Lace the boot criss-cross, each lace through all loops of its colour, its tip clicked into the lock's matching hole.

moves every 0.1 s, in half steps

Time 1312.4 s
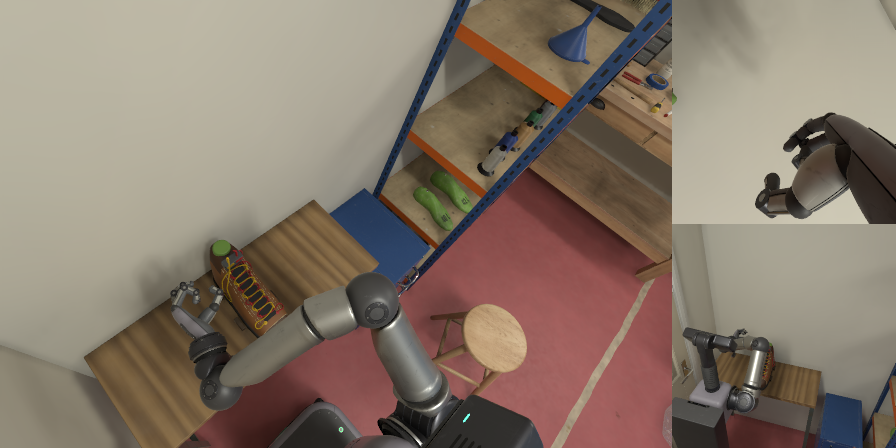C557 R461674315515500599401500515018t514518591i514561592m506536562r491534555e536638298

done
